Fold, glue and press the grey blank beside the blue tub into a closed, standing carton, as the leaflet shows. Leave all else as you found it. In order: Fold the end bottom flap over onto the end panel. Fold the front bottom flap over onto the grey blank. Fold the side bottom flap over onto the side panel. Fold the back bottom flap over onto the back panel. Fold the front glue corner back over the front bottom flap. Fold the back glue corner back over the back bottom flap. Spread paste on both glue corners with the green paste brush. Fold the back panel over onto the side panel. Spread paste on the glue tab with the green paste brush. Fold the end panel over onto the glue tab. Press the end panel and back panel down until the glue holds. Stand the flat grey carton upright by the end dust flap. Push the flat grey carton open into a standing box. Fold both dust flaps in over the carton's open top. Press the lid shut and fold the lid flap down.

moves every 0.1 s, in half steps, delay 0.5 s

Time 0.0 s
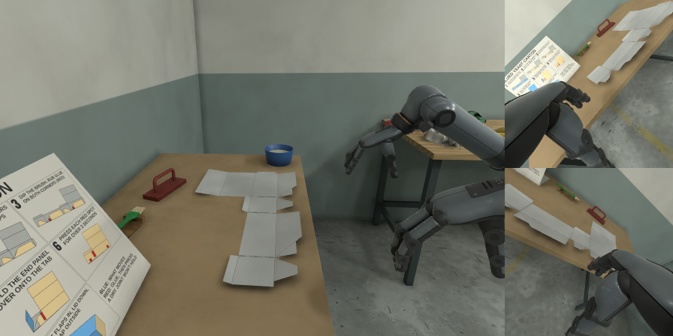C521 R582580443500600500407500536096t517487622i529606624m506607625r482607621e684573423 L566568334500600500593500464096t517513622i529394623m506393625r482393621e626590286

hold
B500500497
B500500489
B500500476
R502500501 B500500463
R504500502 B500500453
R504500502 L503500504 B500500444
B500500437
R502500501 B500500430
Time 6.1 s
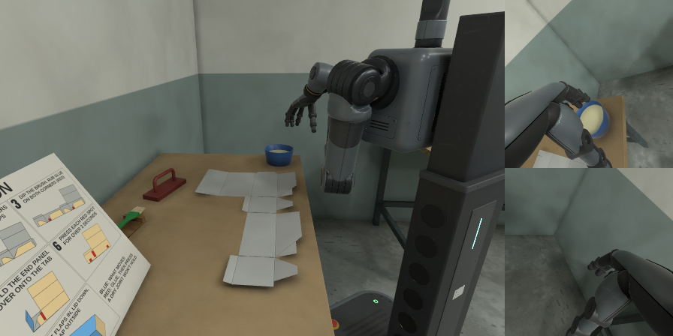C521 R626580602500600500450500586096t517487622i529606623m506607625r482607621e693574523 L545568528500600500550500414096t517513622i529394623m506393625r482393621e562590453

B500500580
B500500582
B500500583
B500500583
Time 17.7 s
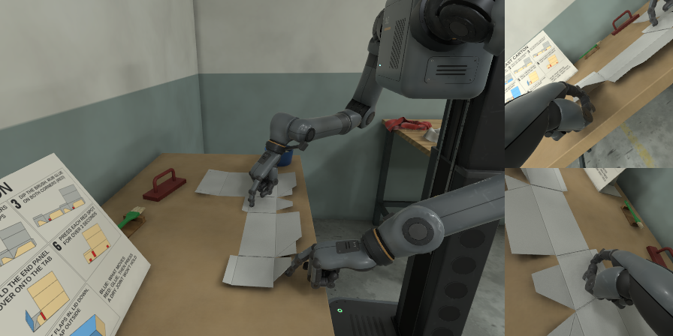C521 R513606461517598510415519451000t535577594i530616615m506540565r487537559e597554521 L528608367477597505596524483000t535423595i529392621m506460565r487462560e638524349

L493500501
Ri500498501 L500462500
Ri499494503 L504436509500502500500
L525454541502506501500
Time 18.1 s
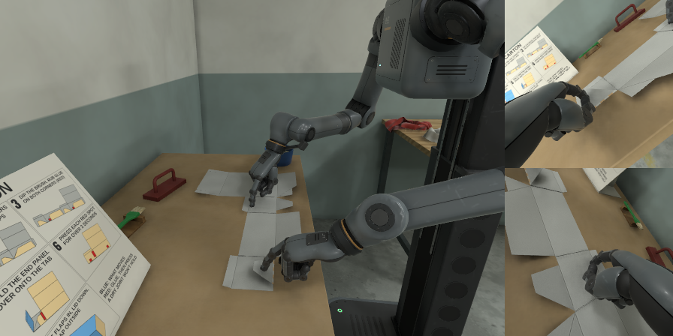C521 R512606461516598509415519451000t535577594i530615618m506540565r487537559e597554521 L518608368481598504597519483000t535423595i529390621m506460565r487462560e629528345

Ri500496502 L546484571503512504500
R503510506i499495502 L555500583502514505500
Ri499494502 L556502585502514505500
Ri499493503 L556502585503512504500
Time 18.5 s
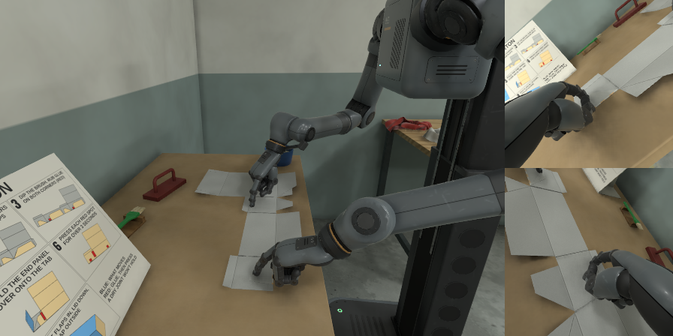C521 R512606460516598509415518451000t535577594i530614618m506540565r487537559e597554521 L515608368483598503597517483000t535423595i530390621m506460565r487462560e626529343

L557502584503512504500
L555500583503514504500
Ri499491503 L555502583503514504500
L555502583503512504500
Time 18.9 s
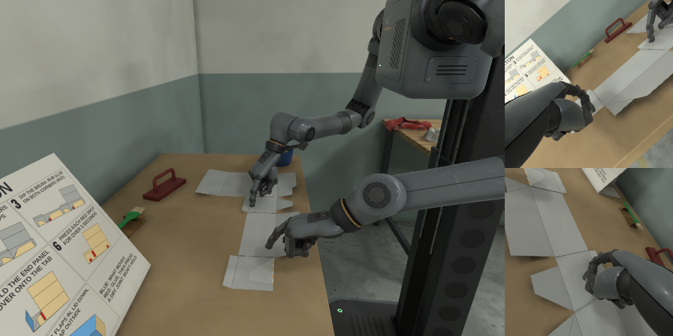C521 R512606460516598509415518451000t535577594i530614619m506540565r487537559e597554521 L524602382481598506595520475000t535423595i530390621m506460565r487462560e636526349

Ri499490504 L549512577503512504500
Ri499490504 L532548554501510503500
L516574529
L505552512502502501500
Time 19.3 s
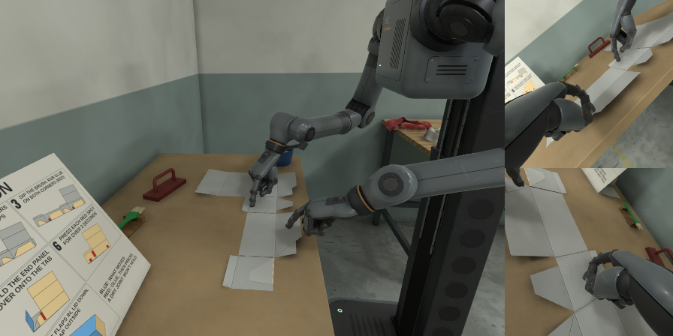C521 R512606460516598509415518451000t535577594i530613619m506540565r487537559e597554521 L537602400479597509591523466000t535423595i530390621m506460565r487462559e646526360

hold
L500502500
hold
L496502500
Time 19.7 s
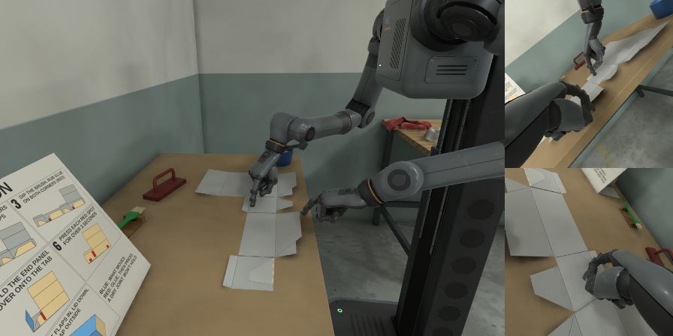C521 R512606460516598509415518451000t535577594i530612620m506540565r487537559e597554521 L546609414477597511588525459000t535423595i530390621m506460565r487462560e650528370

L484498500
L473494504
Ri499490502 L469488503
Ri499491502 L469484503
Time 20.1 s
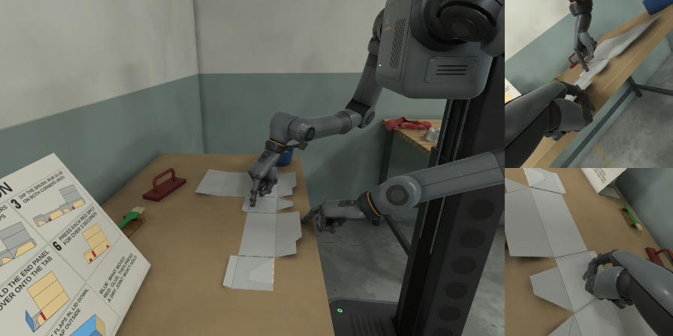C521 R512605460516598509415518451000t535577594i530611621m506540565r487537559e597554521 L546613415476596512587526459000t535423595i530390620m506460565r487462560e650529371

Ri499490502 L470482502
L471480503
Ri499490503 L467470502499500497500e468510467
Ri499490503 L460464503497500494500
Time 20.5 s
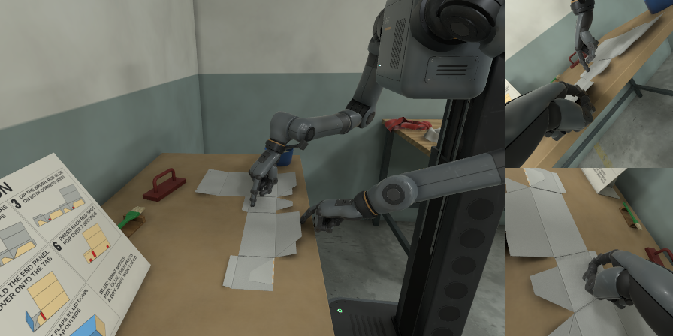C521 R512605460516598509415518451000t535577594i530611621m506540565r487537559e597554521 L543612415477597512587526459000t535423595i529391621m506460565r487462560e647531369

Ri499490503 L452468504497500494500
R504512505 L447482505498500495500
L445496504498500495500
L447508505496500495500
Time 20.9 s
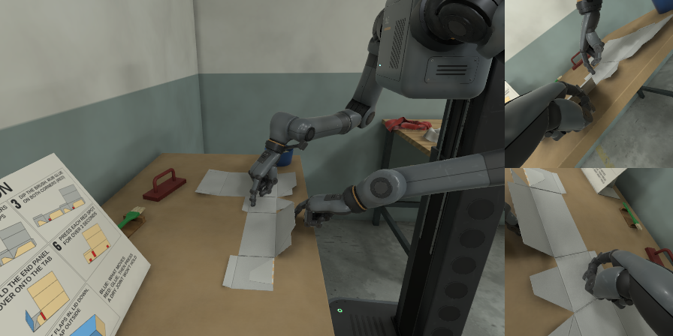C521 R512605460516598509415518451000t535577594i529609620m506540565r487537559e597554521 L536608416477597512588526459000t535423595i529391621m506460565r487462560e641534364

Ri499492503 L450520504496500495500
L460526503497500496500
Ri499493503 L477518501499500497500
R506506506i499495502 L493504501
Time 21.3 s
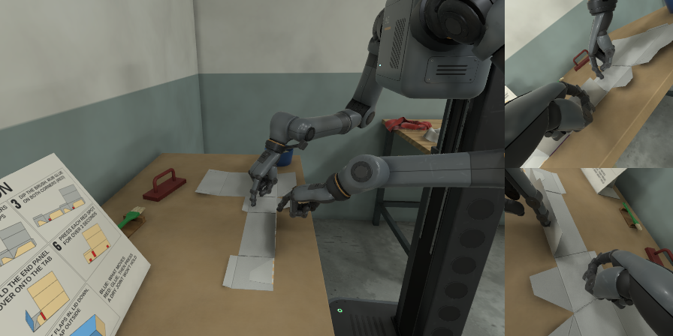C521 R512605460515598509415518451000t535577594i529608621m506540565r487537559e597554521 L526602417481598510589522459000t535423595i529391621m506460565r487462559e629539358

R506486506i500496502 L500486500
R504462505 L498476499498502499500
R499442502i500502499 L489478496493512492500
R507448499500500500500i501505498 L477484492490522485500
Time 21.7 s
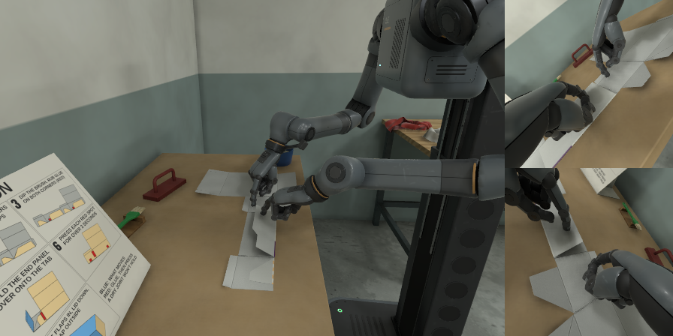C521 R512605460515598509415518451000t535577594i529607622m506540565r487537559e597554521 L516607418484598508589518458000t535423595i529390621m506460565r487462560e620544358

R537476495496506511500i501506497 L471488491487524482500
R568504492492514523500 L471490491487524482500
R588516489489518528500 L472488494486526483500
R591516488487516527500i500501500 L473488495486526483500
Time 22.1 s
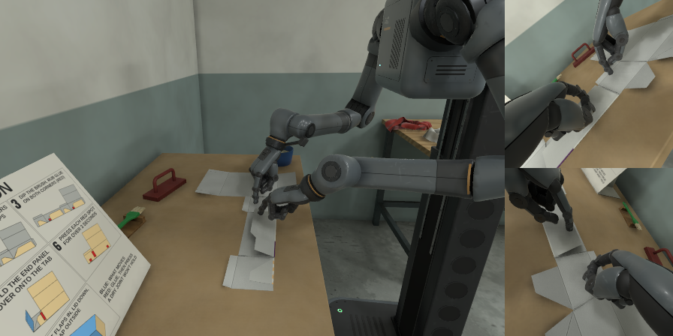C521 R513602461517598510415520451000t535577594i529604623m506540565r487537559e597554521 L516604418485599508589517458000t535423595i529390621m506460565r487462560e619543357

R587518486487516527500 L467494493485524481500
R583522486489516528500 L464504494487524482500
R581528485489516528500 L471520495490520485500
R578538483488514526500e615456460 L483532498491516488500
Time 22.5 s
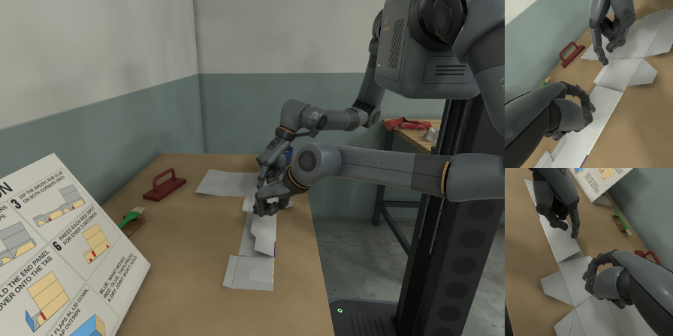C521 R519596460509599506411511455000t535577594i529609621m506540565r487537559e607555523 L510601416497600501582503443000t535423595i529390621m506460565r487462560e601539345

R553564486492508519500e572472452 L494532499
R524580493497504510500e529492455 L498526499
R506556497e507500470 L501522498
L501522498497500496500i500499500
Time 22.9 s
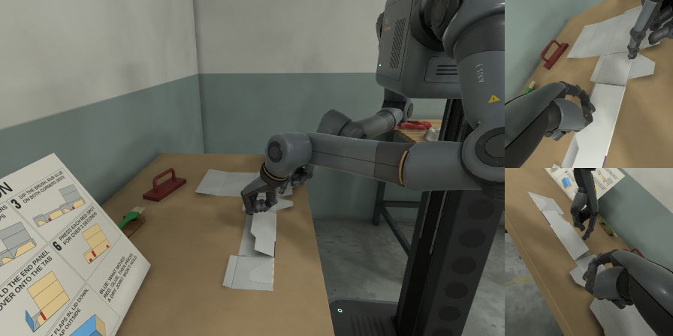C521 R537599457489599498406489467000t535577594i530610621m506540565r487537559e635551522 L504600415509599489569486429000t535423595i529390621m506460565r487462559e581535341

R497506501498500499500
Ri500499500
R497506501 Li500497499
R495504502
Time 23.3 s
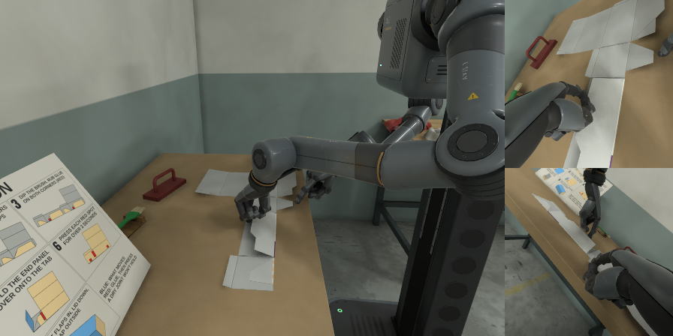C521 R548611454475597494407474475000t535577594i530610621m506540565r487537559e651545512 L502604415512598486563481424000t535423595i529391621m506460565r487462559e575535343

R486500501i500498501
R476494503 Li500496499
R470492504
R471490503
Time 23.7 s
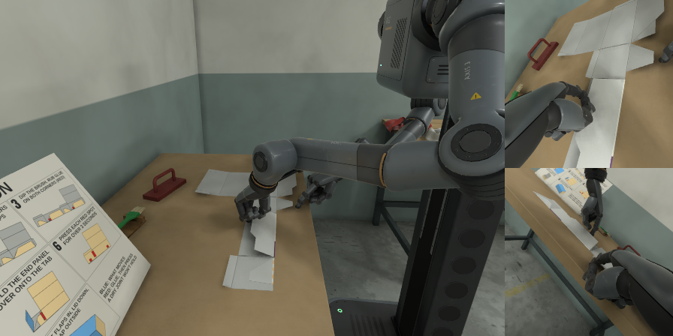C521 R548613454474596493407473475000t535577594i530611620m506540565r487537559e652544511 L502605415511599488563484424000t535423595i529392621m506460565r487462560e576535343

R471488503
R469486503i500501500 Li500496498
R459474505502500496500
R447464505502500492500
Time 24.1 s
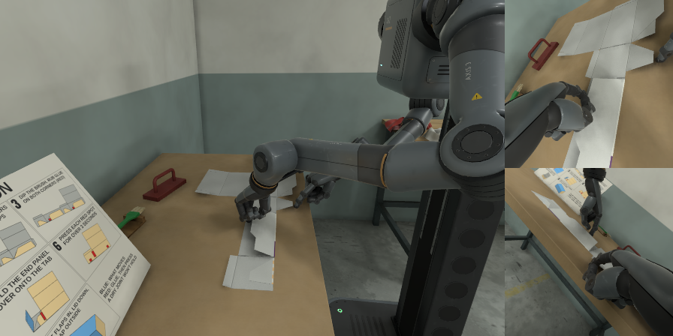C521 R545612454474596493407473475000t535577594i529609621m506540565r487537559e649546512 L502605415511599488563484424000t535423595i529391621m506460565r487462560e576535343

R438476505502500492500 Li500498499
R435498506502500492500
R443522505502500492500
R455534503502500492500 Li500499500
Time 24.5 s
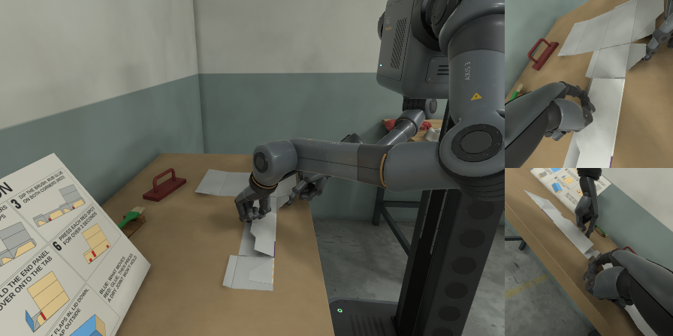C521 R539609455475597494407474475000t535577594i529610621m506540565r487537559e643549514 L502605415511599488563484424000t535423595i530389621m506460565r487462559e576535343

R474526502
R490502501 Li500500501
R497460501e497498514
R505436507500502500500 L504508497i500499500
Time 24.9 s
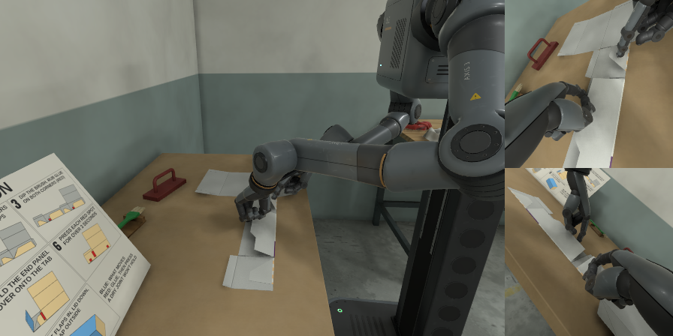C521 R527606456480598495405480475000t535577594i530610621m506540565r487537559e630554516 L502605415511599488563484424000t535423595i530388620m506460565r487462560e576535343

R532454533499508502500 L501468498i500501500
R560488560498514504500 L502432508i500502500
R575502571499516506500 L505440541i500501500
R581504574501516507500 L513476573
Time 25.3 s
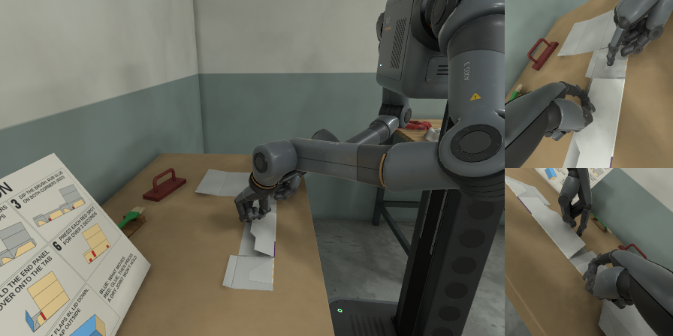C521 R523609456483598496405483475000t535577594i530610621m506540565r487537559e626554516 L502605415511599488563484424000t535423595i530389621m506460565r487462560e576535343

R579504573500516504500 L511496588
R575506571500516504500 L507500591i500501500
R574508572500516504500e591428484 L507502588
R568518567502514505500e577434467 L511506581
